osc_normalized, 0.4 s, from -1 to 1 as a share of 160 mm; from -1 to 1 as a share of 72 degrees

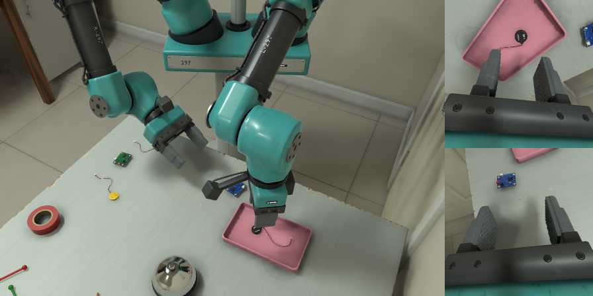R 622 -82 73, 52 72 -47, 81 -59 -1, 63. L 773 78 82, 1 -1 -100, -98 -18 -1, 45. Camera 1184 35 666, -70 -6 -71, -7 100 -1

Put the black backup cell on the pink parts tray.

[0.000, 0.000, 0.000, 0.000, 0.000, 0.000, -0.35, 0.002, 0.086, 0.169, 0.000, 0.000, 0.000, 0.03]
